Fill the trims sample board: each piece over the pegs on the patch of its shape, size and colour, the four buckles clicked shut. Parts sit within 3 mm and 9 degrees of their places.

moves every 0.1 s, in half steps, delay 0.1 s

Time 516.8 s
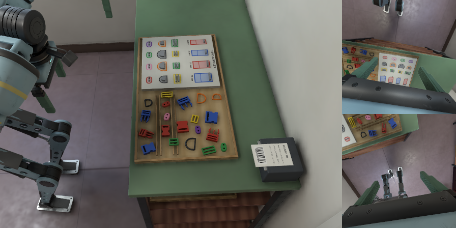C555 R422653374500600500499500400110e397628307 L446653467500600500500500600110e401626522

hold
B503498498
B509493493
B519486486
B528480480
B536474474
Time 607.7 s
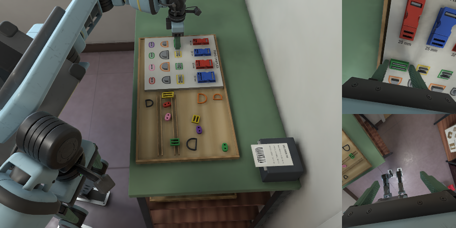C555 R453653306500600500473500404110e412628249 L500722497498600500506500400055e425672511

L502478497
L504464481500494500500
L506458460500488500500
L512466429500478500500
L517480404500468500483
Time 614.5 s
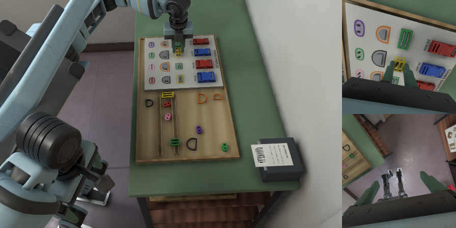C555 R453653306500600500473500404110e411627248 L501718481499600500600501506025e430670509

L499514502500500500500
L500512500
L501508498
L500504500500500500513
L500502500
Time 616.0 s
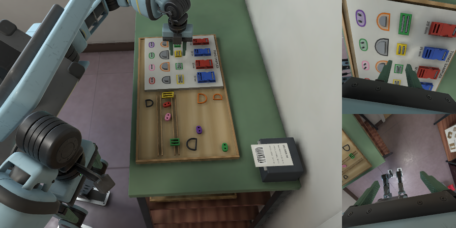C555 R453653306500600500473500404110e411627248 L501712463500600500598500483038e436668507

L497492379500546500500e563472469
L498492382500546500500e567470462
L494498380499548502500e571474455
L496500381500548500500e574474445
L497500379500546500500e573470440
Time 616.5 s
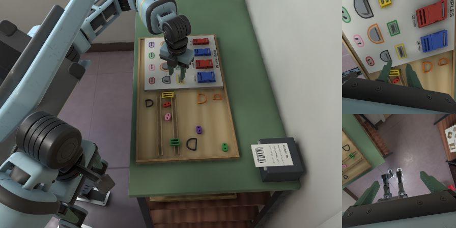C555 R453653306500600500473500404110e412628248 L500711434500600501584501446038e455661496

L497502379500546500500
L497504379498546499500
L499506380498546499500
L498508382499546502500
L497510383499546502500e557488406
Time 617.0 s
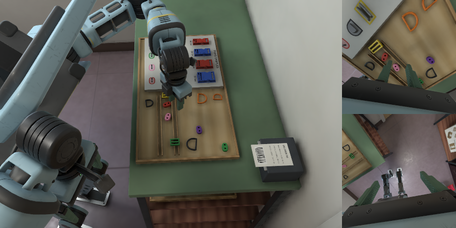C555 R453653306500600500473500404110e412628249 L499712399499600501550501413038e474656474

L497512386498548499500e549492404
L498514401498548499500e538498416
L497514420500544500500
L498510446500538500500
L500508468498530499500
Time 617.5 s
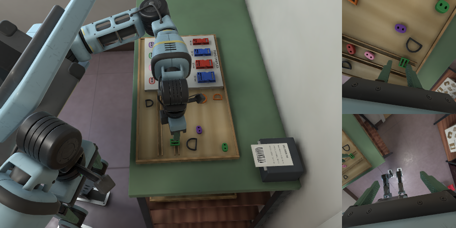C555 R453654306500600500473500404110e412628248 L499715378499600501515501401038e484655453

L501506487498516499500
hold
hold
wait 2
L500508500
L500518500
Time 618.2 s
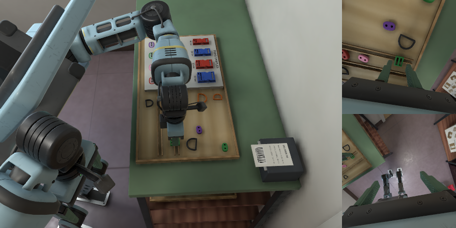C555 R453653306500600500473500404110e412628248 L499716376500600500508500400038e484656451

L499526502
L500528500
L500524500
L500518500
hold
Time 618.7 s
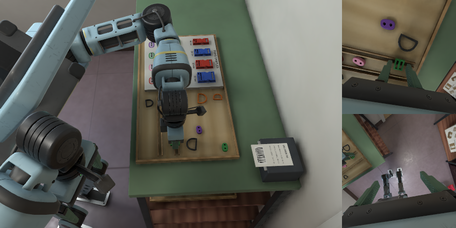C555 R453653306500600500473500404110e412628248 L499722376500600501508501400038e485659451

L500504500500500500463
hold
hold
hold
L500498500
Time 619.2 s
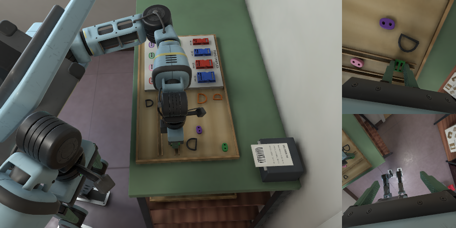C555 R453653306500600500473500404110e412628248 L499723376500600501508501400025e485659451

L500490500
L501478503500502500500
L501462519500506500500
L501454539500514500500
L503462573500530500500e474484568
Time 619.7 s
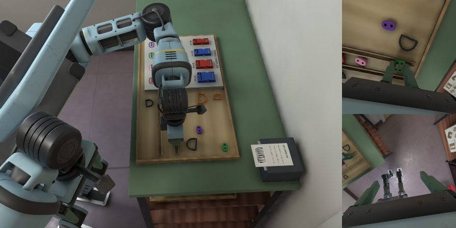C555 R453653306500600500473500404110e412628248 L499716380500600500503500400025e483657455

L505474597500544500500e463492587
L505486610500552500500
L504492612502554501500
L505494613502556501500
L505498613502556501500
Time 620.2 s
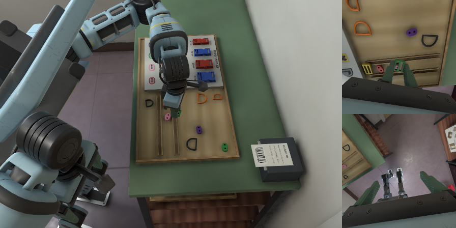C555 R453653306500600500473500404110e411628248 L500712408500600500458500409025e471658480

L504502615500556500500e435516576
L505502613500556500500e430512571
L506504611500556500500
L506506611500554500500
L505510613502556501500
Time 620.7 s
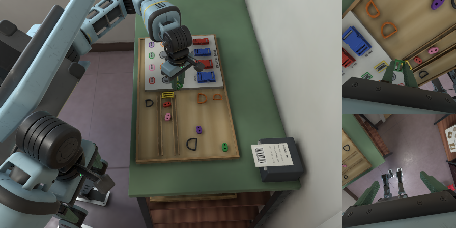C555 R453653306500600500473500404110e411628248 L501712436499600500422499438025e452664498

L506512609503556499500
L504514594501556498500
L503514580500554500500
L504512555500544500500
L501510531500534500500
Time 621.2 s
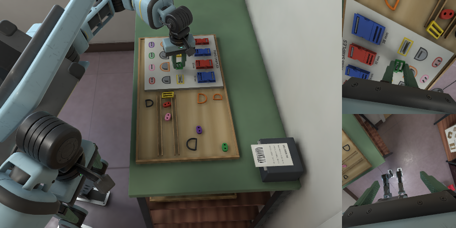C555 R453653306500600500473500404110e411628248 L502716462499600500401499486025e439668506

L501506514
L500502504503506499500
hold
L501500498500500500500
L501500498
